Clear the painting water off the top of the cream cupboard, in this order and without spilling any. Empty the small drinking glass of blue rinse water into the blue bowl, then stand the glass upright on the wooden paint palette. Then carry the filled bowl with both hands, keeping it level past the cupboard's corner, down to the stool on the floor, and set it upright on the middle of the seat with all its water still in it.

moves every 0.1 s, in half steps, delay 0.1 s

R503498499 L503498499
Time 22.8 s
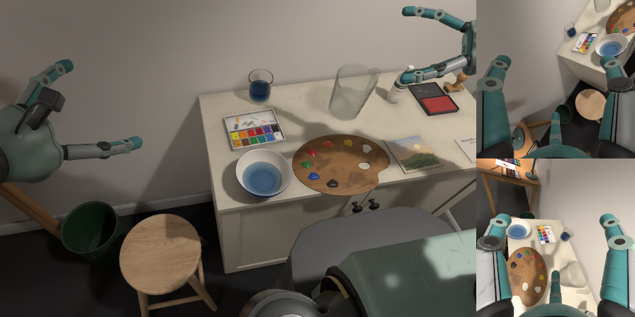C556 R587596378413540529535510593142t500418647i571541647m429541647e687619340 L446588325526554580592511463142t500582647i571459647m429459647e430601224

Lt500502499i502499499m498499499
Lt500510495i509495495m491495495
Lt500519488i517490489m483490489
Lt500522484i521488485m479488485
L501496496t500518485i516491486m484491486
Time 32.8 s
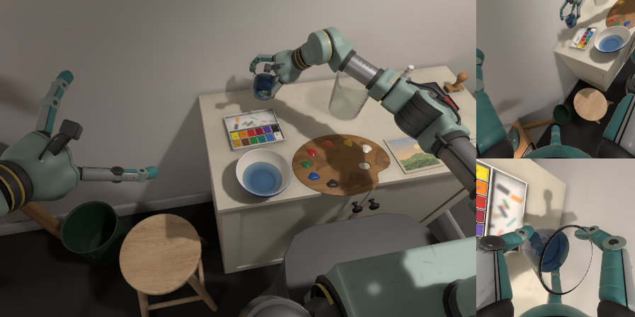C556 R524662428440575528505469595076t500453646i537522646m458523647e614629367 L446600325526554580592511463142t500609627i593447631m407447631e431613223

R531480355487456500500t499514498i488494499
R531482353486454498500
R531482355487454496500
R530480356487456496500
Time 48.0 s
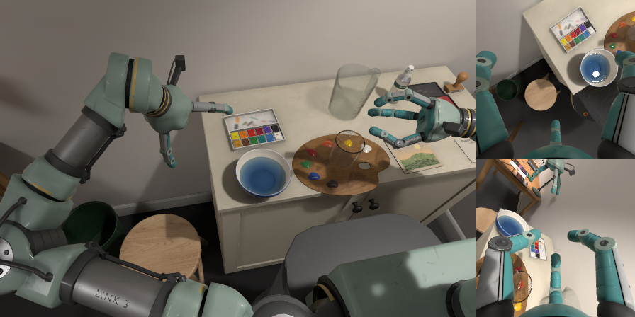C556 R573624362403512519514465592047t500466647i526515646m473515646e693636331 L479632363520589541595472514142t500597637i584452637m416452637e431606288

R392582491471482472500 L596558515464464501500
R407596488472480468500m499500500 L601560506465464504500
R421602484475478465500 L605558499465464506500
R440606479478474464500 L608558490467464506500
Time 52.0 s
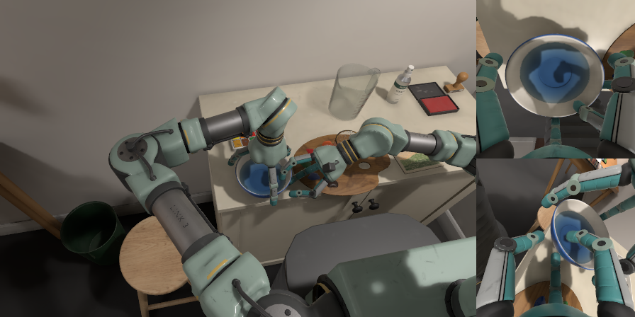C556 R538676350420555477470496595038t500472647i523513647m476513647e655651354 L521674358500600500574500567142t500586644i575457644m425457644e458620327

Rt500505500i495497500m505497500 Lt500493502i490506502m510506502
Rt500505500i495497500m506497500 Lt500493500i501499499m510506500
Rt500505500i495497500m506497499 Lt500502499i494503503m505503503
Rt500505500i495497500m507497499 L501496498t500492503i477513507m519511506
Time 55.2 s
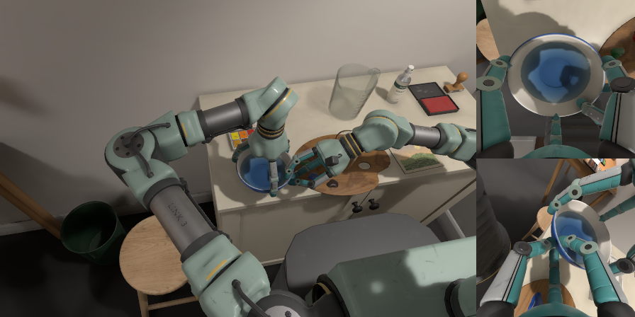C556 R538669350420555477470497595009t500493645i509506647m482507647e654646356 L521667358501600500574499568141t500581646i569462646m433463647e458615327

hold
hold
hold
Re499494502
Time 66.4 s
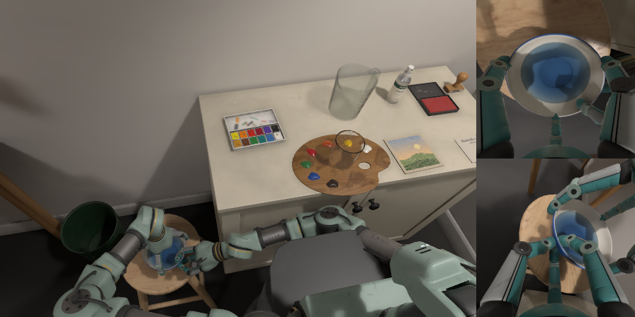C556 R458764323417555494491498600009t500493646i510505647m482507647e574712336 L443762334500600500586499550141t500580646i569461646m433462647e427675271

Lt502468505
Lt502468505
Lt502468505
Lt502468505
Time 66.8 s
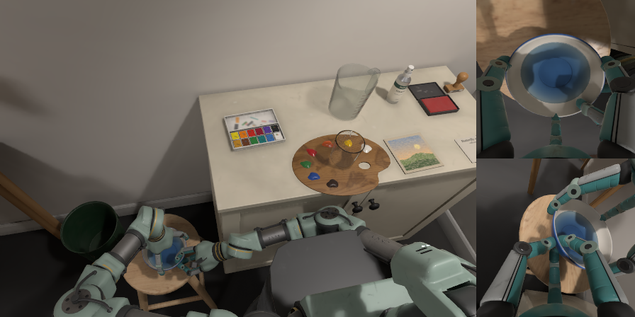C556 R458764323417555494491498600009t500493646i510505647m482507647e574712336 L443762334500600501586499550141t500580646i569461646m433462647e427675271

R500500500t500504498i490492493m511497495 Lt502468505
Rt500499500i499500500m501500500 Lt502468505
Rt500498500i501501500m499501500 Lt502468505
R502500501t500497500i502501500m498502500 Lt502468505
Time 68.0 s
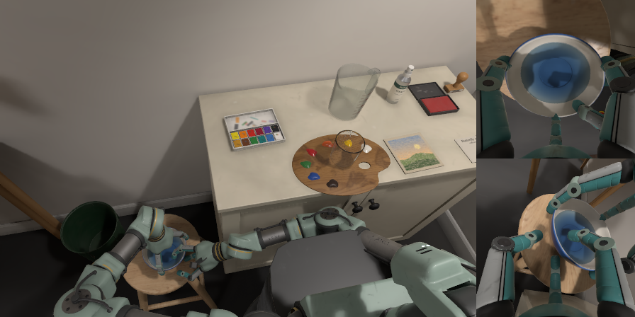C556 R458765324417555494491497600049t500468647i527515647m470517646e574712335 L443762334500600500586499551141t500580646i569461646m433462647e427675271

R504492495 L500502500t502468505
R506482487 L492502504t502468505i464523504
R512466474 L481502509t502468505
R518450462 L466502516t502468505i464523504
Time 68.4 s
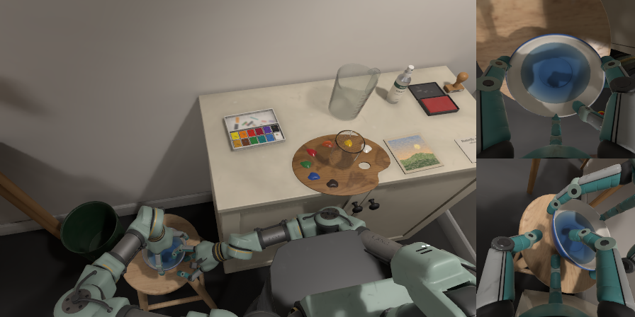C556 R458763323417555494491497600049t500467647i528516647m472516646e575712336 L443762334501600500586499550141t500580646i568461646m432463646e427675272

R519444458 L456502520t502467505
R516448461 L459502518t502467505
R513462473 L469502513t502467505
R507476483 Lt502467505i466524504m534519504
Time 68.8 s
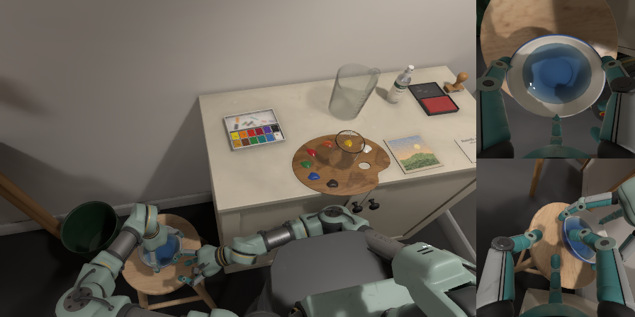C556 R461756317417555494491497600049t500467647i528516647m472516646e578713337 L438762337501600500586499550141t500580646i567461646m431463646e427675273

Lt502467505
Lt502467505
R501498498 Lt502467505
Lt502467505
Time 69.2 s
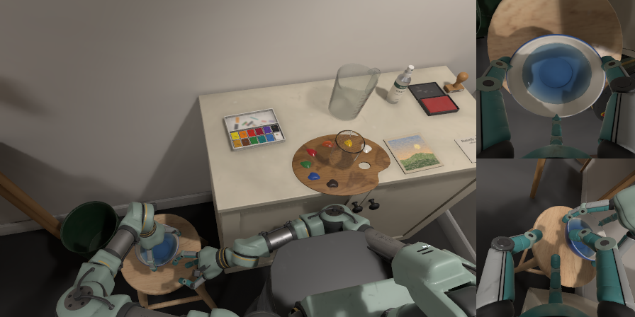C556 R462754315417555494491497600049t500467647i528516647m472516646e578713338 L436762338501600500586499550141t500580646i568461646m431463646e427675273

Lt502467505
Lt502467505
Lt502467505i467524504m535518504
L501496498500500500500t502467505
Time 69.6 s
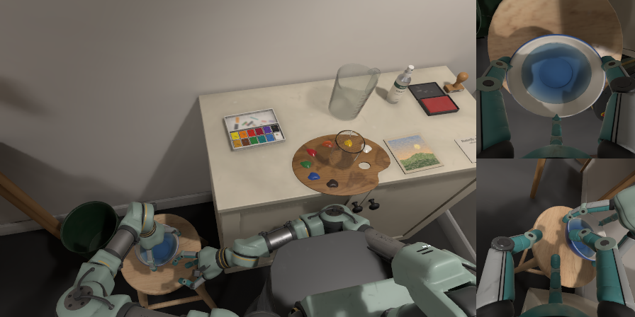C556 R462754315417555494491497600049t500467647i528516647m472516646e578713338 L436762338501600500586499550141t500580646i568461646m431463646e427675273

Lt502467505
Lt502467505
Lt502467505
L503496499t502467505
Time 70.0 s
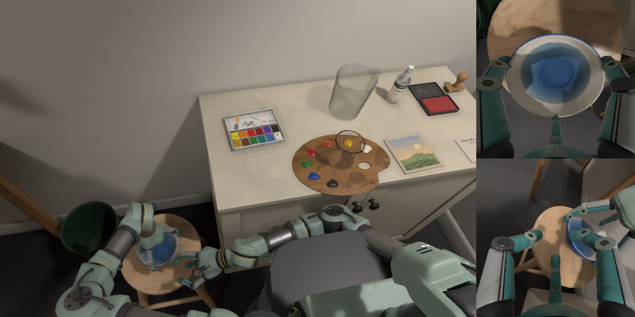C556 R461754315417555494491497600049t500467647i528516647m472516646e578713338 L436762338501600501586499550141t500580646i569462646m433462646e427675273

Lt502467505
Lt502467505m534520504
Lt502467505
Lt502467505
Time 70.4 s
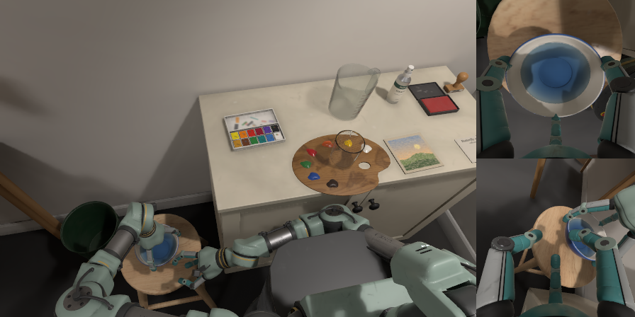C556 R461754315417555494491497600049t500467647i528516647m472516646e578713338 L436762337501600501586499550141t500580646i569462646m433462646e427675273

Lt501484504i483512505m517510504
Lt500500499i500500501m500500501
Lt500501500i501499500m499499500
Lt500502500i501499500m498499500
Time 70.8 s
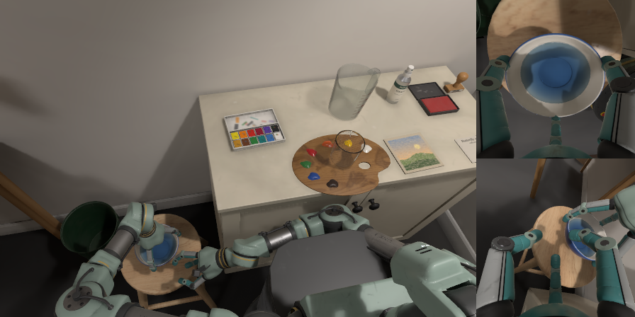C556 R461754315417555494491497600049t500467647i528516647m472516646e578713338 L436762337501600500586499550142t500581646i571460646m431461646e427675273

Lt500503500i502499500m498499500
Lt500507497i505497497m494496497
Lt500514491i512492491m487492491
Li511493492
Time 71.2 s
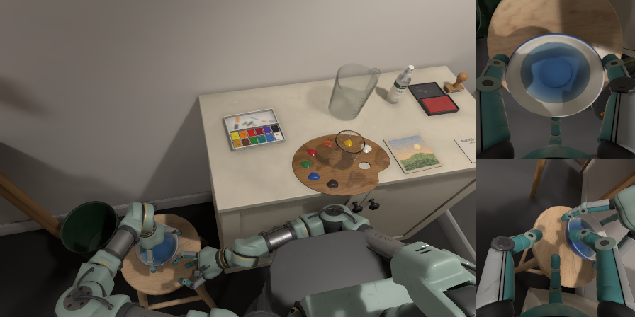C556 R461754315417555494491497600049t500467647i528516647m472516646e578713338 L436762337501600500586499550142t500588644i575458644m426458645e427675273

Lt500507495i507495495
hold
hold
hold
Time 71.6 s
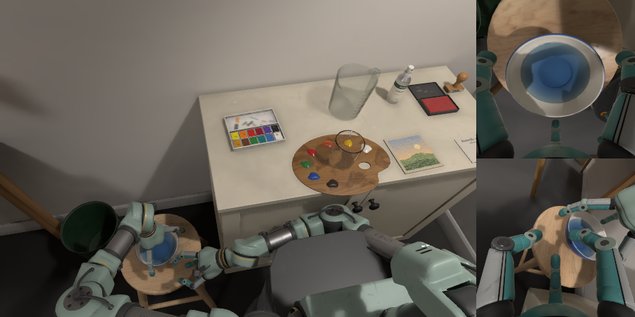C556 R461754315417555494491497600049t500467647i528516647m472516646e578713338 L436762337501600500586499550142t500598637i584452638m416452637e427675273

Lt500499500
hold
L500490500
L497480501499500502500
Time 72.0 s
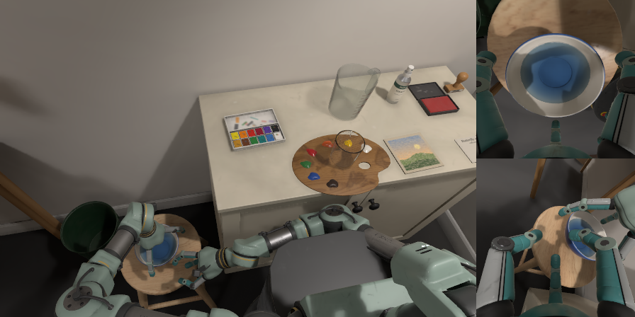C556 R461754315417555494491497600049t500467647i528516647m472516646e578713338 L436762337501600500586499550142t500597637i584452638m416452637e427675273

L496458501
L497428501
L500404500
L502390501
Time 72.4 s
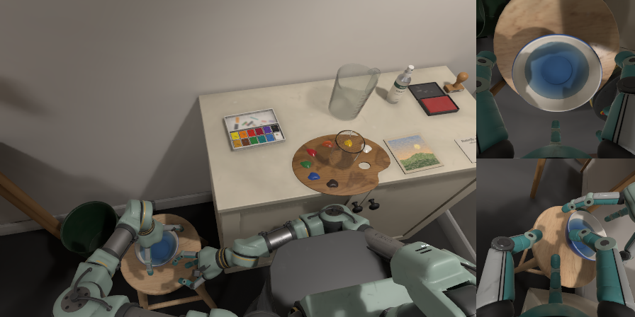C556 R461754315417555494491497600049t500467647i528516647m472516646e578713338 L436755338500600500586500550142t500597637i584452638m416452637e426671271

L501398498
L503416499
L503444499
L503468499
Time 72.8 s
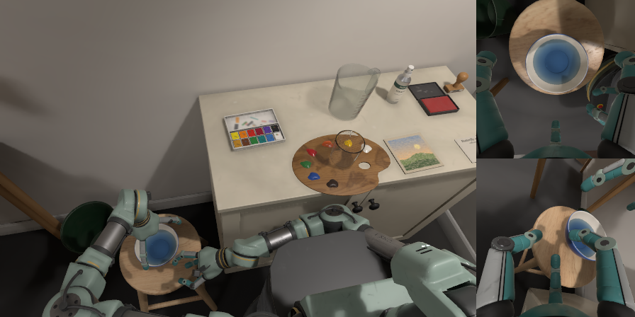C556 R461754315417555494491497600049t500467647i528516647m472516646e578713338 L436740338500600500586500550142t500597637i584452638m416452637e426667269

hold
hold
hold
hold
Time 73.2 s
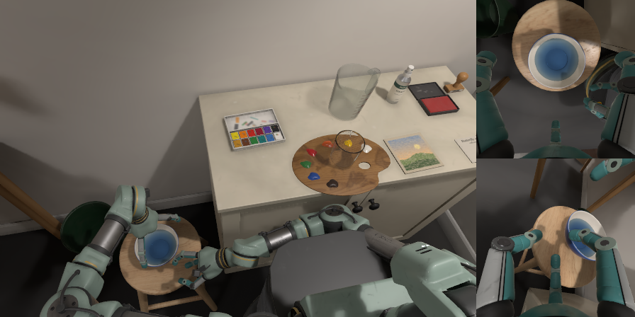C556 R461754315417555494491497600049t500467647i528516647m472516646e578713338 L436737338500600500586500550142t500597637i584452638m416452637e426666269

hold
hold
L502496501
hold
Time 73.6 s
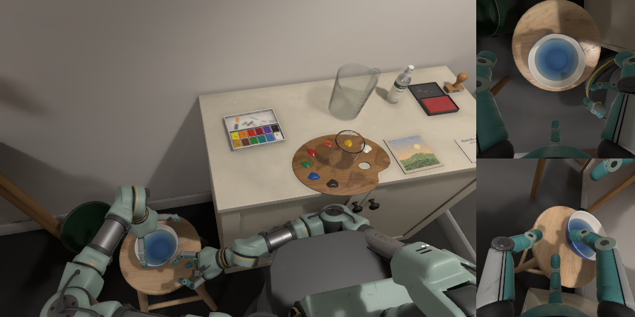C556 R461754315417555494491497600049t500467647i528516647m472516646e578713338 L436737338500600500586500550142t500597637i584452638m416452637e426666269

hold
L503496499
hold
hold
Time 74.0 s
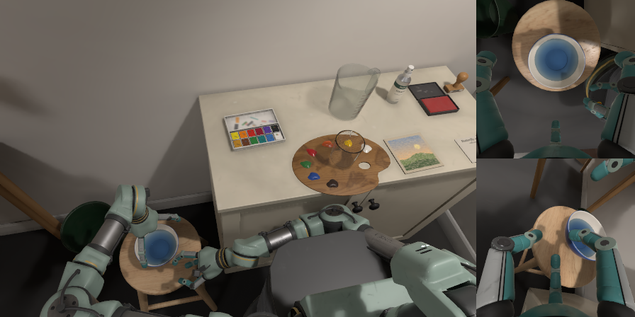C556 R461754315417555494491497600049t500467647i528516647m472516646e578713338 L436737338500600500586500550142t500597637i584452638m416452637e426666269

hold
hold
hold
hold
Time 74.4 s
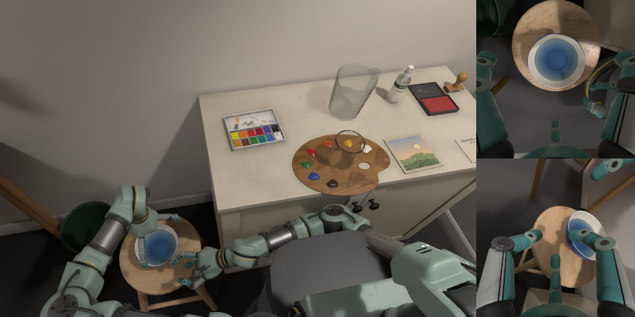C556 R461754315417555494491497600049t500467647i528516647m472516646e578713338 L436737338500600500586500550142t500597637i584452638m416452637e426666269

hold
hold
hold
hold
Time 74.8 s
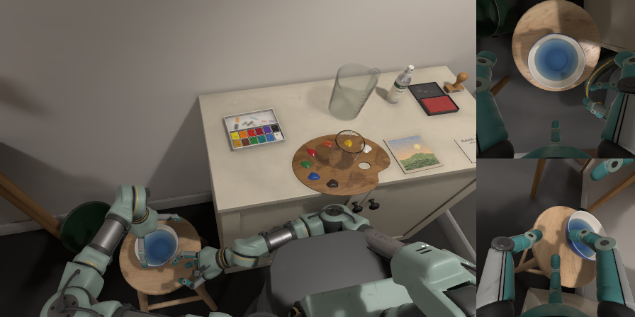C556 R461754315417555494491497600049t500467647i528516647m472516646e578713338 L436737338500600500586500550142t500597637i584452638m416452637e426666269

hold
hold
hold
hold
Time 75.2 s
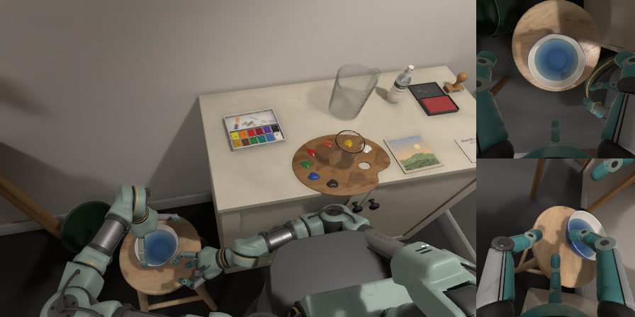C556 R461754315417555494491497600049t500467647i528516647m472516646e578713338 L436737338500600500586500550142t500597637i584452638m416452637e426666269

done
